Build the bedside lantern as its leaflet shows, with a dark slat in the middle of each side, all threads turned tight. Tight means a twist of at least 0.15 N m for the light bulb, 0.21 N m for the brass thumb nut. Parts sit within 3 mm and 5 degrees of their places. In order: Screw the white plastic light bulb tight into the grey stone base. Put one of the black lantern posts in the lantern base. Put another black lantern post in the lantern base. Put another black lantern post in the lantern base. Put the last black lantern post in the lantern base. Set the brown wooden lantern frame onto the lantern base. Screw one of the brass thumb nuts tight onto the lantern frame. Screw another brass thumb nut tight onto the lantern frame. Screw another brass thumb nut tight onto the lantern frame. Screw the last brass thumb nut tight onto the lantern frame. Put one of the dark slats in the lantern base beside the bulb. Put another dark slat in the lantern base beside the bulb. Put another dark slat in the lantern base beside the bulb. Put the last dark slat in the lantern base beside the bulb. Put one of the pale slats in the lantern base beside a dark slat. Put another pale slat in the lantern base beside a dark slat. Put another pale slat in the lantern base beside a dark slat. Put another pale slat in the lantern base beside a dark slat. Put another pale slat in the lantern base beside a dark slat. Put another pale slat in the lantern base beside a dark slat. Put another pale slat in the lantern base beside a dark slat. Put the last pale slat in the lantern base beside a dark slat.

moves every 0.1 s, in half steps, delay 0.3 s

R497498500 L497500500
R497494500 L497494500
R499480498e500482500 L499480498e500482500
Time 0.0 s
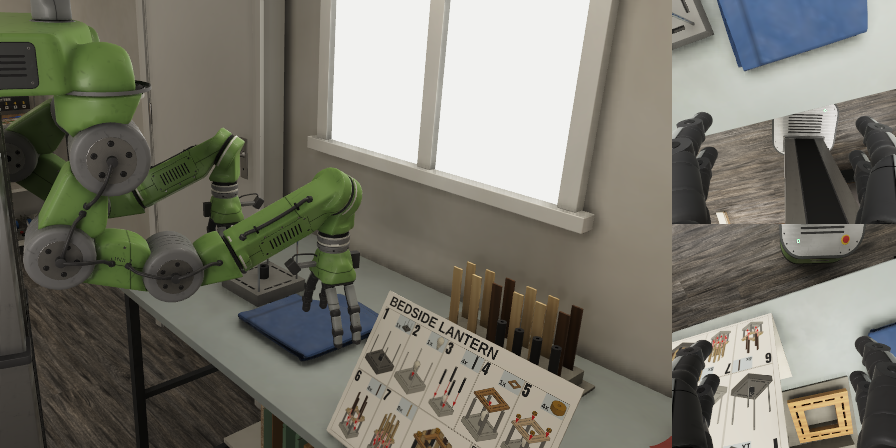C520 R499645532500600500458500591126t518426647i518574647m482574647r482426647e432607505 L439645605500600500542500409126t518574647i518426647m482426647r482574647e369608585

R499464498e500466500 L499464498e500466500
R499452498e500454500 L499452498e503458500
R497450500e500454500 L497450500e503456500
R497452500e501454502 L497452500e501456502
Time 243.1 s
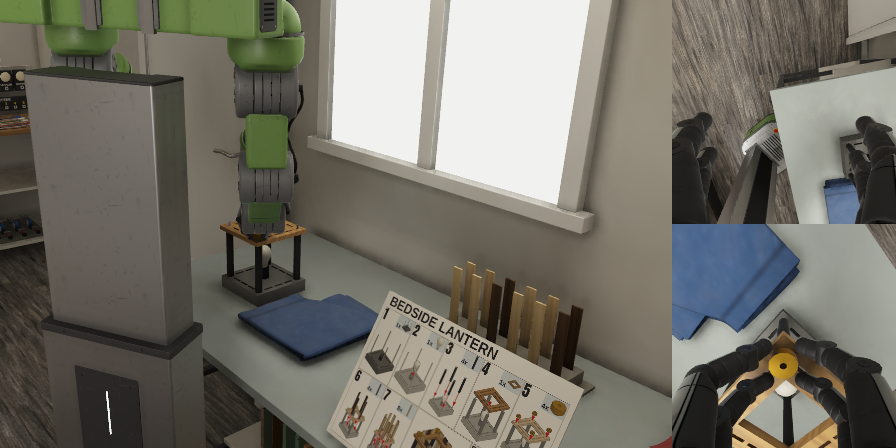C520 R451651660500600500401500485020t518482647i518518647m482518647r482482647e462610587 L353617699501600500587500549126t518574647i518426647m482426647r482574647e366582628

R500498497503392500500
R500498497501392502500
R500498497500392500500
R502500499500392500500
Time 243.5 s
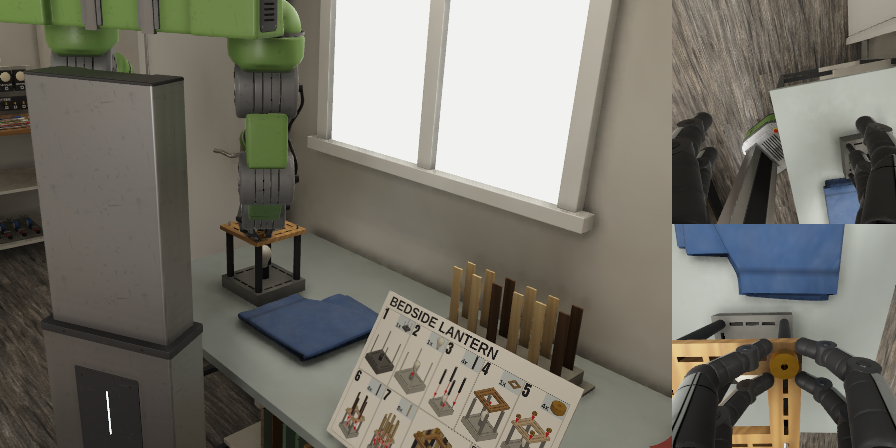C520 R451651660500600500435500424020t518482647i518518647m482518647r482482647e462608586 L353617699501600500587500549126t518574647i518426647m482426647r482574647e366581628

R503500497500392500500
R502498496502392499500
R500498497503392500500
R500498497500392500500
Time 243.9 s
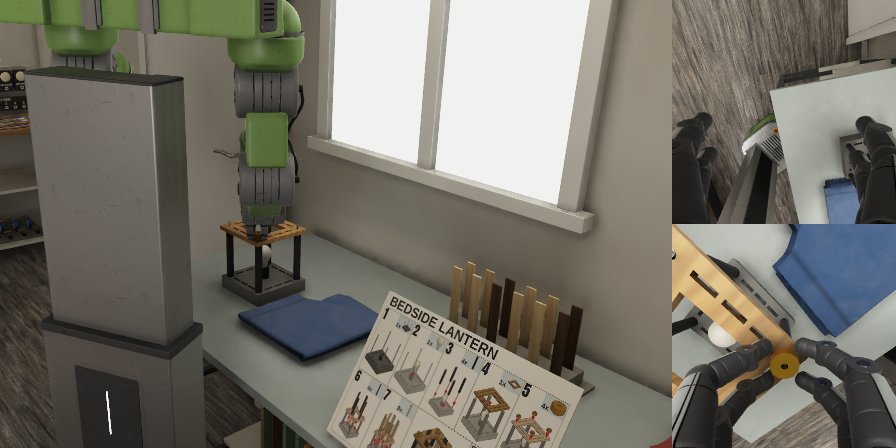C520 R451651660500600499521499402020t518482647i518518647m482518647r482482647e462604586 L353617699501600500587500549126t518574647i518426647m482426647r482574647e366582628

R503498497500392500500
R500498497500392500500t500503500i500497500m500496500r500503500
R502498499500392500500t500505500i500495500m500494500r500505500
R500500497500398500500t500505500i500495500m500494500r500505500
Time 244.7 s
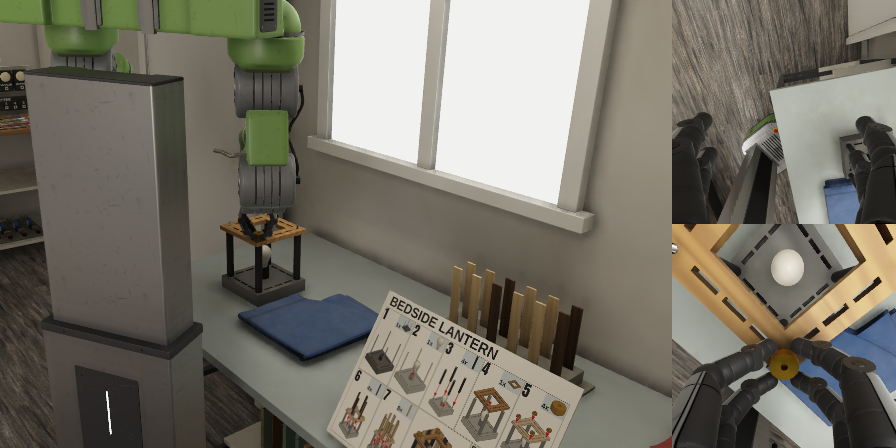C520 R451651660500600500599500511011t518487647i518514647m482513647r482486647e462599584 L353617699501600500587500549126t518574647i518426647m482426647r482574647e366582628

R502498499500496500500t500500499i500494500r500505500
R500500497500496500500t500501499i500498499m500497498r500502499
R500500497500496500500t500505498i500495497m500492496r500506497
R500500497500504500500t500509497i500491495m500488494r500511495
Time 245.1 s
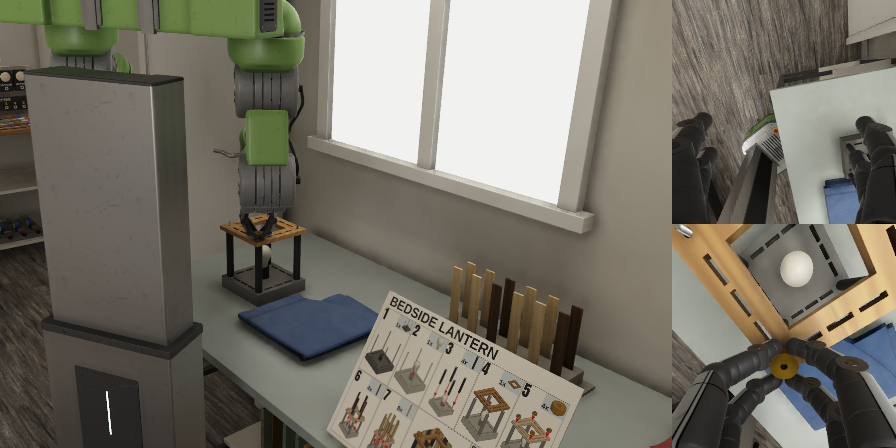C520 R451651660500600500598500519001t518492647i518509647m482508648r482491647e462598584 L353617699501600500587500549126t518574647i518426647m482426647r482574647e366582628

R500498497500542500500t500510496i500488494m500485493r500513494
R500498497500582500500t500506497i500492496m500490495r500508496
R502498499501600502500t500505498i500492497
R502498499502604499500t500506497i500491496m500488495r500509496
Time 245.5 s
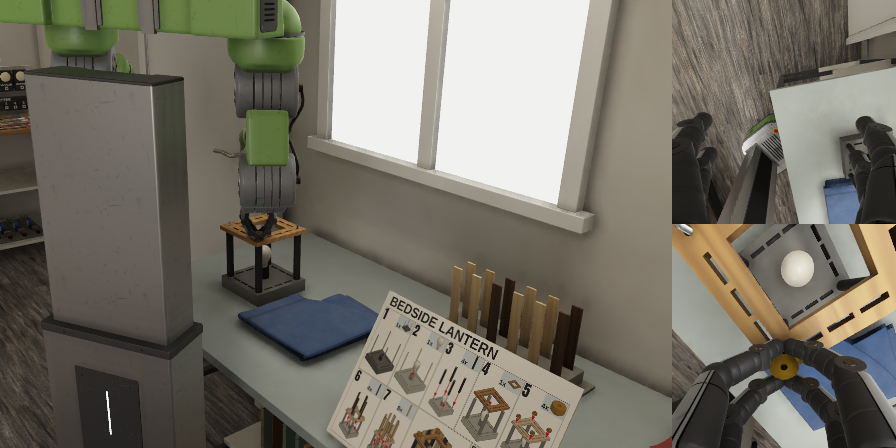C520 R451651660500600500599500515000t518494646i518507646m482506647r482494646e462598584 L353617699501600500587500549126t518574647i518426647m482426647r482574647e366582628

R500498497500604500500t500507497i500490495m500487494r500510495
R502498499500604500500t500508497i500488495m500486494r500512495
R502498499500604500500
R500498497500602500500
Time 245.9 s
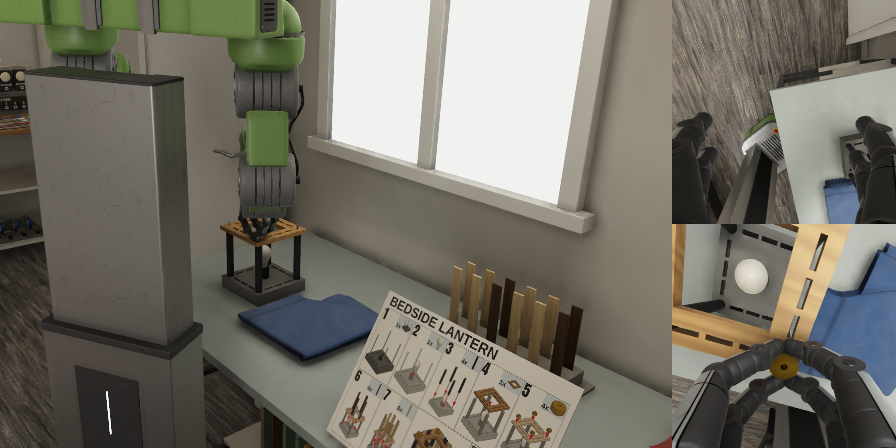C520 R451651660500600500577500436000t519494646i518506646m482506647r482494646e462602585 L353617699501600500587500549126t518574647i518426647m482426647r482574647e366582628

R500498497500604500500t500508496m500485493
R500498497500604500500t500509496
R502498499500604500500r500512494
R502498499500604500500
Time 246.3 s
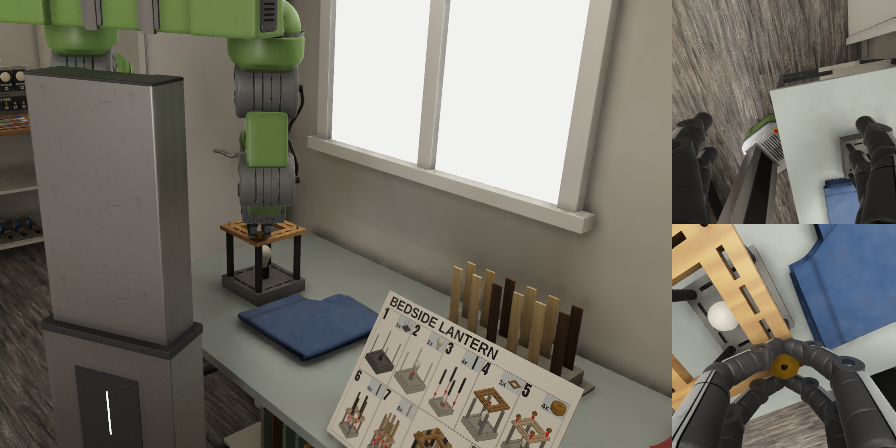C520 R451651660500600500520500402000t519494646i518506646m482506647r482494646e462604585 L353617699501600500587500549126t518574647i518426647m482426647r482574647e366582628

R500498497500604500500i500488494
R500498497500604500500
R502498499500604500500
R502498499500604500500
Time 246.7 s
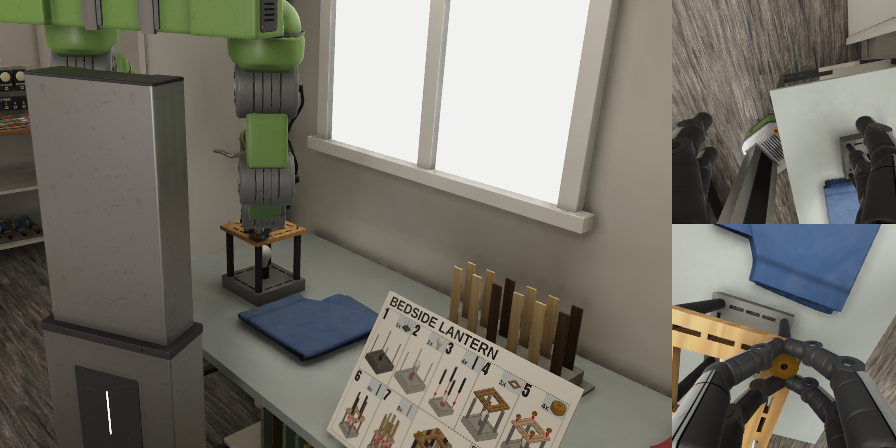C520 R451651660500600500445500416000t519495646i518506646m482506647r482494646e462607586 L353617699501600500587500549126t518574647i518426647m482426647r482574647e366582628

R500498497500604500500
R500498497500604500500
R500500497500604500500
R502500496500604500500
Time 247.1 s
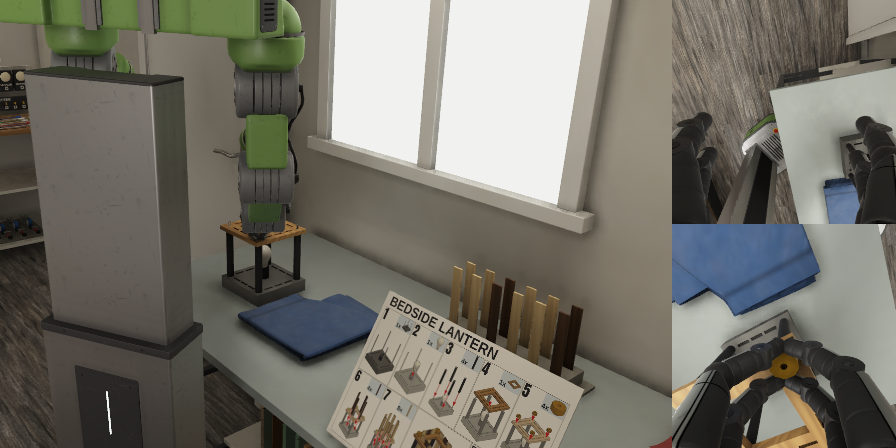C520 R451651660500600500401500489000t519494646i518506646m482506647r482494646e462611587 L353617699501600500587500549126t518574647i518426647m482426647r482574647e366582628

R502498496500604500500
R502498499501602502500
R500500497501604502500
R502498496500604500500
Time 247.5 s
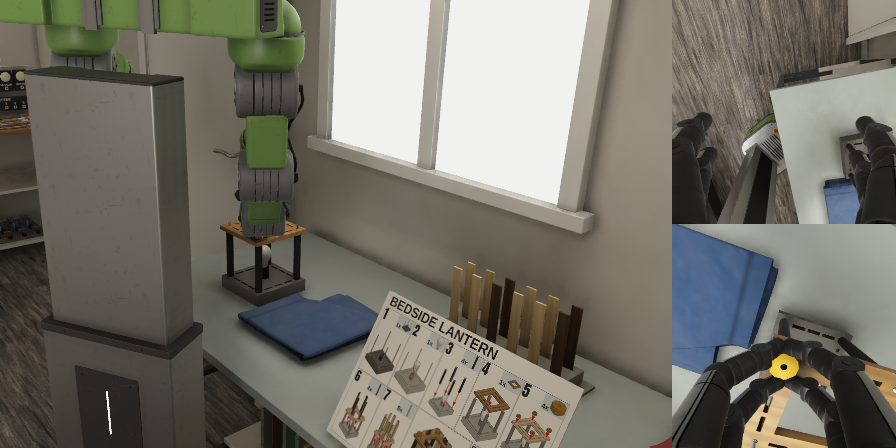C520 R451651660500600500416500555000t519494646i518506646m482506647r482494646e462613588 L353617699501600500587500549126t518574647i518426647m482426647r482574647e366582628

R500498497500604500500
R500500497500604500500
R500498497500604500500
R500498497500604500500
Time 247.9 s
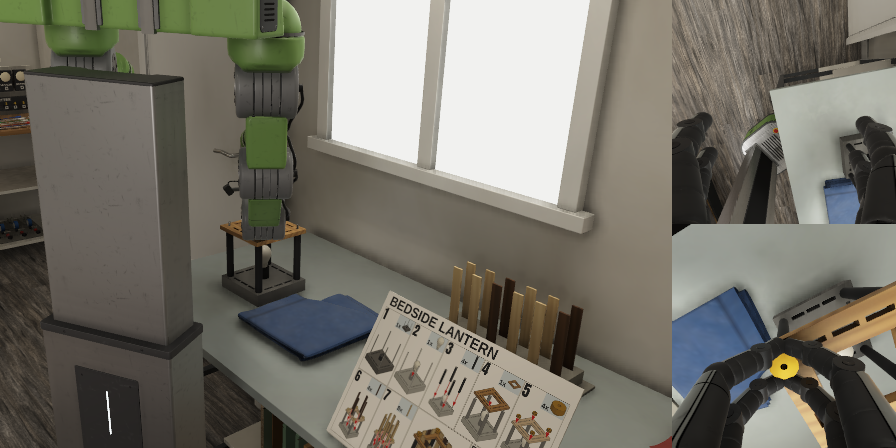C520 R451651660500600500479500598000t519495646i518506646m482506647r482494646e462615588 L353617699501600500587500549126t518574647i518426647m482426647r482574647e366582628

R500500497500604500500
R500498497500596500500
R500498497500560500500
Re502494496
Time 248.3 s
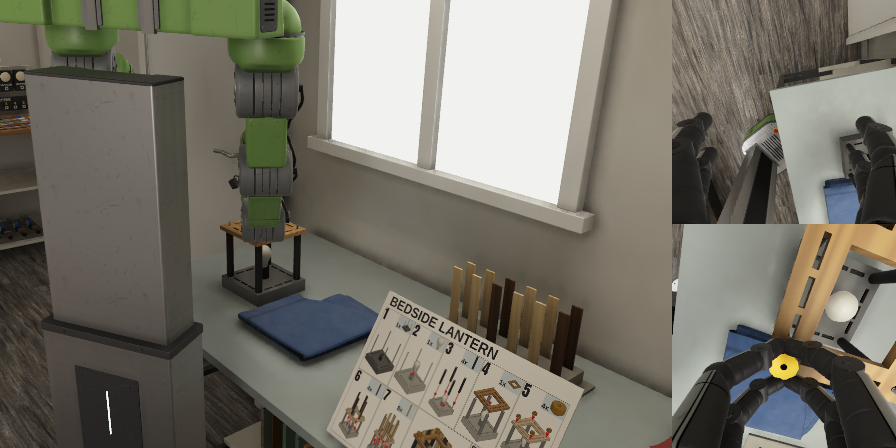C520 R451651660500600500554500584000t519495646i518506646m482505647r482494646e462616589 L353617699501600500587500549126t518574647i518426647m482426647r482574647e366582628

R500498497501504502500t499506497i500492496m500489495r500508496
Rt499507497i500491496m500488495r500509496
Ri500490495m500487494r500510495
Rt500506497i500492496m500490495r500508496
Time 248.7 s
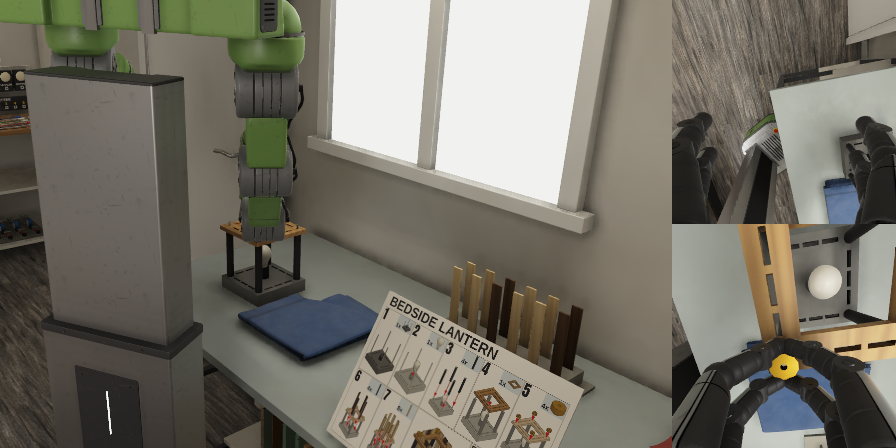C520 R451651660500600500581500559000t519494646i518506646m482506647r482494646e462616589 L353617699501600500587500549126t518574647i518426647m482426647r482574647e366582628

R500498497500498500500t500501498i500496498m500495497r500503498
R500498497500496500500t500494500i500505500m500505499r500495500
R500498497500500500500t499488501i500511501m500511500r500489501
R500498497500504500500i500512501m500512500r500489501
R502498499500502500500i500511501m500511501r500491501
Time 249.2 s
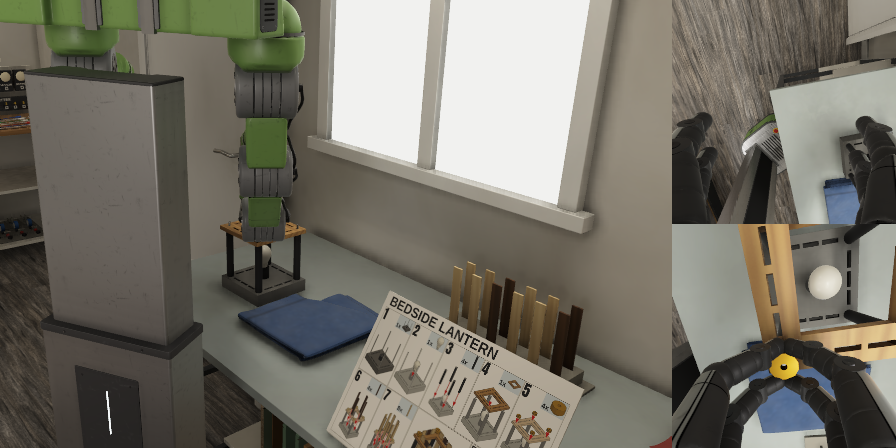C520 R451651660500600500580500560000t519493646i518507646m482507646r482493646e462616589 L353617699501600500587500549126t518574647i518426647m482426647r482574647e366582628

R503498497500488500500i500504500m500505500r500496500
R503498497502450499500m500501500
R502498496502410499500i500499500
R500498497500392500500
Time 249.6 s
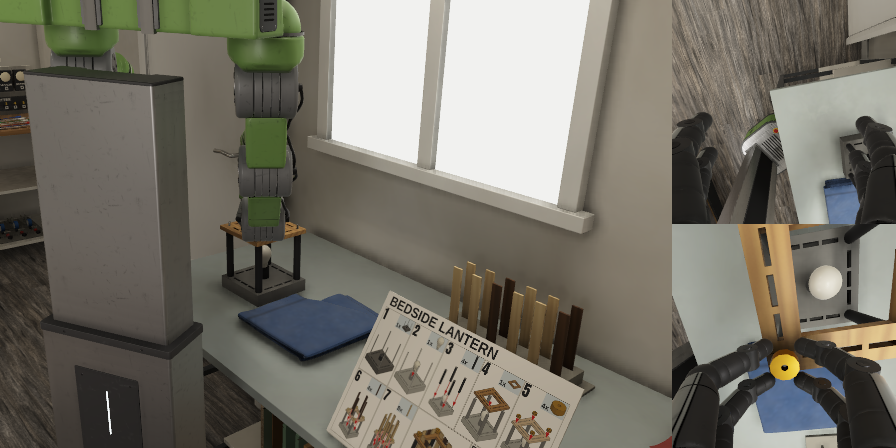C520 R451651660500600500580500560020t518482647i518519647m482518647r482482647e462616589 L353617699501600500587500549126t518574647i518426647m482426647r482574647e366582628

R500498497500390500500
R503498497500392500500
R503500497500390500500
R500500497500390500500
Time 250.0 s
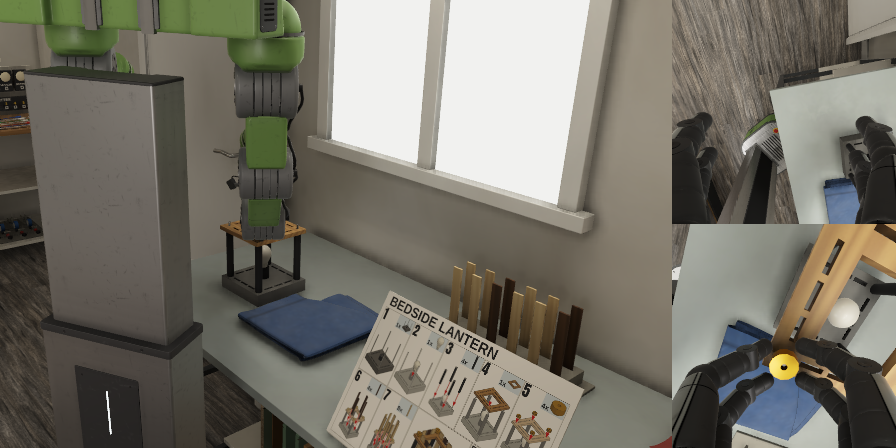C520 R451651660500600500526500596020t518482647i518518647m482518646r482482646e462615588 L353617699501600500587500549126t518574647i518426647m482426647r482574647e366582628

R500498497500392500500
R500498497500390500500
R503498497500390500500
R503498497500390500500
